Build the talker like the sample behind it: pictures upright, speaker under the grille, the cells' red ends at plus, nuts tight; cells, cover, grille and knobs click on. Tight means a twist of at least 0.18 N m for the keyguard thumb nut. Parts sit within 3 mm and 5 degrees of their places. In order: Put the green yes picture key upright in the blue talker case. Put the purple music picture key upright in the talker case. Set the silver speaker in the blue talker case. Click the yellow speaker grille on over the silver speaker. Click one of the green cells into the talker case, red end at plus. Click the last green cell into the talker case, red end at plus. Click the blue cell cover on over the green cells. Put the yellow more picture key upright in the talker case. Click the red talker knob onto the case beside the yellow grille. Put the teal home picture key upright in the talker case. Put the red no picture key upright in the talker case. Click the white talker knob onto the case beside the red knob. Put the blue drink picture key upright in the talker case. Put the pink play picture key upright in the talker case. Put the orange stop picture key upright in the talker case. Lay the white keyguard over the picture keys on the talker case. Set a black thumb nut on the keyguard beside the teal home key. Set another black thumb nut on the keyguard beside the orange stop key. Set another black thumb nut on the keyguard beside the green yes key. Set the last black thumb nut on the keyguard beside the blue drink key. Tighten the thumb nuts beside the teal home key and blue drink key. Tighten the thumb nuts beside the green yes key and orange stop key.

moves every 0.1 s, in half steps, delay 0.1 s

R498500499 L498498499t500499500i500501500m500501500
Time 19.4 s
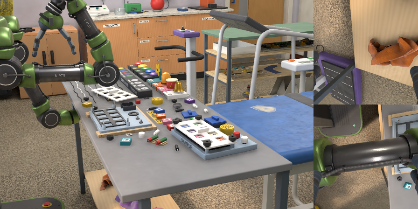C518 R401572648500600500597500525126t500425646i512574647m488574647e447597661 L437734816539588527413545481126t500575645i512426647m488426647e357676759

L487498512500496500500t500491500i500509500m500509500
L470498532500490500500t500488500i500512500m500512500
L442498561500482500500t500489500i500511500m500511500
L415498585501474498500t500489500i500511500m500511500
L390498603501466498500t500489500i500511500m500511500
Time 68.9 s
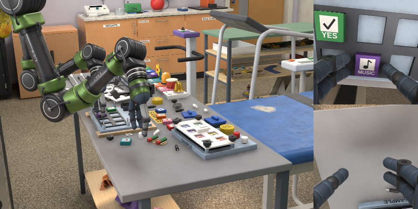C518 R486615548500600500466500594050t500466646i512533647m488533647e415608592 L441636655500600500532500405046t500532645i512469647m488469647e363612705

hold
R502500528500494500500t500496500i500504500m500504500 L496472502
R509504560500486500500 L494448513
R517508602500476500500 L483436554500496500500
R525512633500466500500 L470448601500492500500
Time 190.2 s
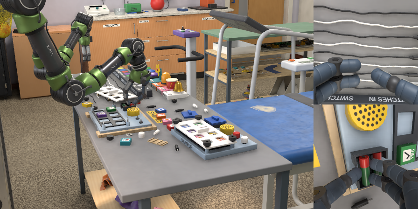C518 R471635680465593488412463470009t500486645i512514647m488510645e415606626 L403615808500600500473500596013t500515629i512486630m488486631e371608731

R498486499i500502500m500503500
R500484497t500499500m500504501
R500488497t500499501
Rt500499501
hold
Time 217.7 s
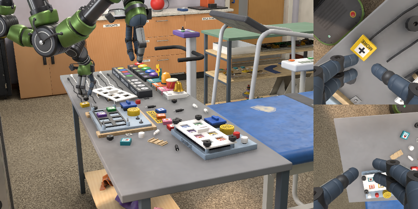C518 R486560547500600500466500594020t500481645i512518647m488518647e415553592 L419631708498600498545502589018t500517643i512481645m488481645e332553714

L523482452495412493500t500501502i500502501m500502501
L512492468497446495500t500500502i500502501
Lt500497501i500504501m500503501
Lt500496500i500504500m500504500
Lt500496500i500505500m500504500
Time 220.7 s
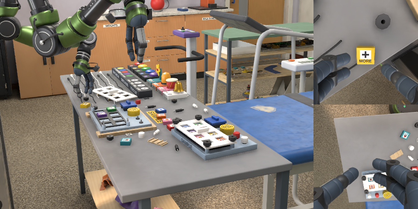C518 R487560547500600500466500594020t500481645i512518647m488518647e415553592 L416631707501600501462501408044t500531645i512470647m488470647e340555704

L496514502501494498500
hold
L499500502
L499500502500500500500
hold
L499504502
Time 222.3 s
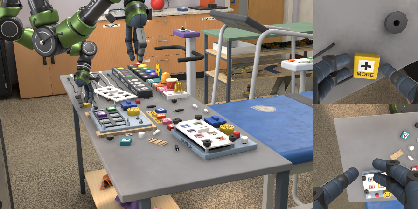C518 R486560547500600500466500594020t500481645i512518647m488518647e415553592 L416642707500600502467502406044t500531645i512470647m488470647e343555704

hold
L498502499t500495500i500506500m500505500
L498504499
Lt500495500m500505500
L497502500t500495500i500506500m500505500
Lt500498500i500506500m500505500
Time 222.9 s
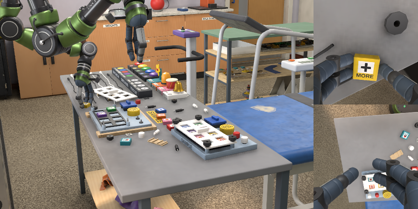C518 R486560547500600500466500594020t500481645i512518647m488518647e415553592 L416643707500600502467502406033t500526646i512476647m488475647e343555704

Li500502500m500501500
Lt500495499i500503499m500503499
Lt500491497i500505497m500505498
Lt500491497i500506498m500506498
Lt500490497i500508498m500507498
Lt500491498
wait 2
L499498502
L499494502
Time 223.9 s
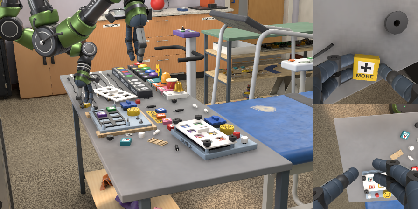C518 R486560547500600500466500594020t500481645i512518647m488518647e415553592 L416643707500600502467502406031t500525645i512476647m488476646e343555704

L499490502
L497488500
L497484500
L497480500
hold
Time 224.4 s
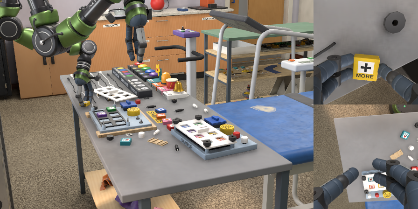C518 R486560547500600500466500594020t500481645i512518647m488518647e415553592 L416641707500600502467502406031t500525645i512476647m488476646e342555704

hold
L500498500
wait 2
L499472502500498500500
L501442496500494500500
L517410475500484500500
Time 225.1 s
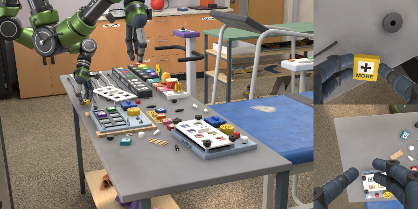C518 R487560547500600500466500594020t500481645i512518647m488518647e415553592 L416639707500600502467502406031t500525645i512476647m488476646e341555704

L536402446500476500500
L563426415500470500500
L583460389500466500500
L593486374498462499500
L597496367498460499500
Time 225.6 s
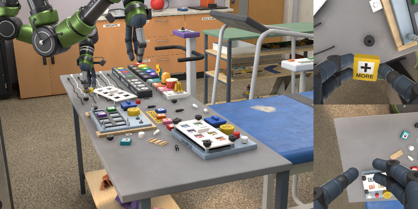C518 R486560547500600500466500594020t500481645i512518647m488518647e415553592 L425622694500600503484503401031t500525645i512476647m488476646e342555707

L597500367498458499500
L597500367498458499500
L597500367497460497500
L594504370497464497500
L581522388497470497500
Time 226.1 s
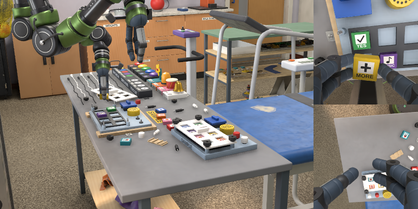C518 R487560547500600500466500594020t500481645i512518647m488518647e415553592 L446622664499600503515503401031t500525645i512476647m488476646e362556706

L566540412498474499500
L540552447498482499500
L520550477500490497500
L503536497
hold
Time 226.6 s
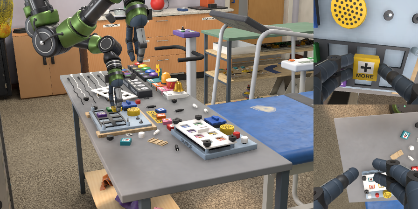C518 R487560547500600500466500594020t500481645i512518647m488518647e415553592 L458628645498600502532503405031t500525645i512476647m488476646e378553698

hold
L499500502
hold
hold
L497504503
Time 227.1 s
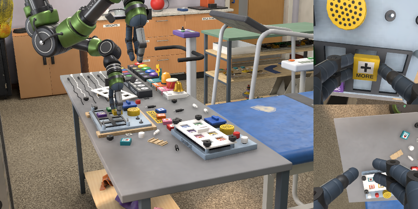C518 R486560547500600500466500594020t500481645i512518647m488518647e415553592 L459632645499600502533502405031t500525645i512476647m488476646e378553697

L497508503
L495512503
L496512502500502500500
L496514502
L499514502
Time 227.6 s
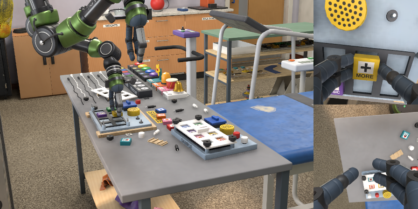C518 R486560547500600500466500594020t500481645i512518647m488518647e415553592 L458634646499600502532502405031t500525645i512476647m488476646e378553697

L499512502
L499510502
hold
L497504500
hold
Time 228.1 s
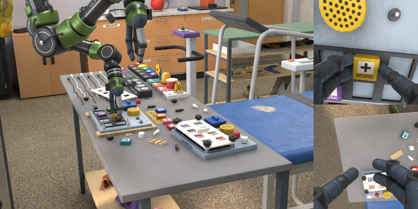C518 R487560547500600500466500594020t500481645i512518647m488518647e415553592 L459636646499600502532502405031t500524645i512476647m488476646e379553697

hold
hold
L496500502
hold
L494502500
hold
hold
L496502502
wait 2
Lt500496499i500504499m500504499
L496500502t500501500i500501500m500501500
L496498502t500502500i500499500m500499500
L496494502t500503500i500497500m500497500
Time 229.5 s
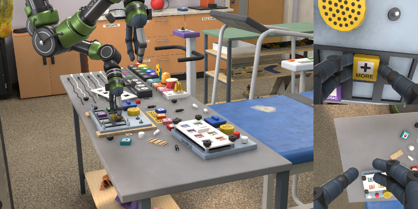C518 R486560547500600500466500594020t500481645i512518647m488518647e415553592 L458637646499600502532502405032t500525645i512475647m488475647e379553697

L499474504500504500500t500503500i500496500m500496500
L498450514499514502500i500497500m500497500
L495440554499540502500m500499500
L490446597499570502500t500501500
L485464633500590497500
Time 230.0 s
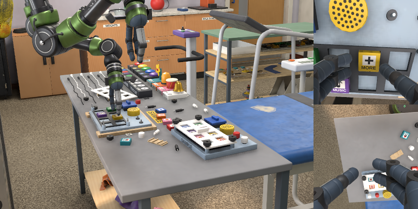C518 R487560547500600500466500594020t500481645i512518647m488518647e415553592 L458630649499600502523502403040t500529645i512472647m488472647e378554699

L485480649501600496500
L483492654505602491500
L486496654506604487500
L491498651511602481500
L499498645515600476500
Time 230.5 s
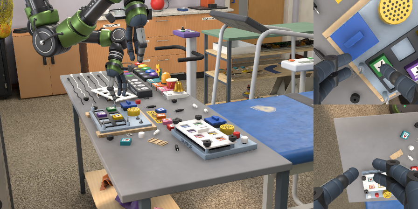C518 R487560547500600500466500594020t500481645i512518647m488518647e415553592 L457625680506600502452505412040t500529645i512471647m488472647e377554705

L509498643519598475500
L514498639524596476500
L511498637526596483500
L504498636528598492500
L491498635527598505500
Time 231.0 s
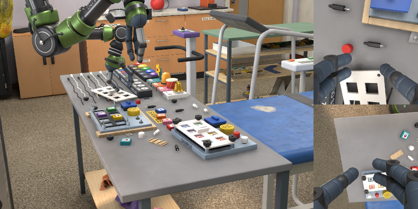C518 R486560547500600500466500594020t500481645i512518647m488518647e415553592 L460625711527596502409526469041t500529645i512471647m488472647e376554709

L479498638524596518500
L469496643518594531500
L465494647514590539500
L471494652511584536500
L478494653508576528500
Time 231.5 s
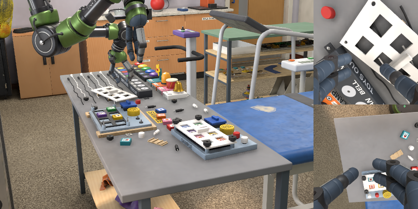C518 R486560547500600500466500594020t500481645i512518647m488518647e415553592 L457624741515599499410514541041t500529645i512471647m488472647e382553714

L486496644506566518500
L489496626504558511500
L493496597503544505500
L494496569503532503500
L497498540503518500500
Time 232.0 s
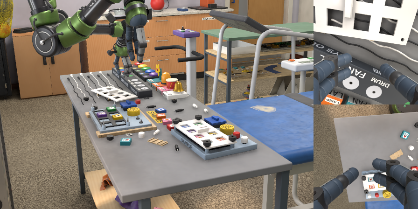C518 R487560548500600500466500594020t500481645i512518647m488518647e415553592 L454624771500600498439501579041t500529645i512471647m488472647e388550722

L498498517503510500500
hold
hold
hold
B500497500
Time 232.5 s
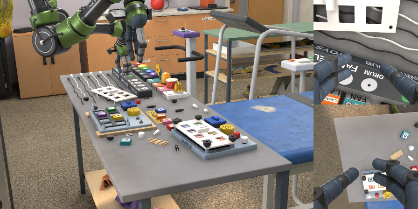C518 R486560547500600500466500594020t500481645i512518647m488518647e415553592 L454623776500600500446500584041t500529645i512471647m488472647e388550723

B500490500
B501479501
B501467501
B501457501
B501450500
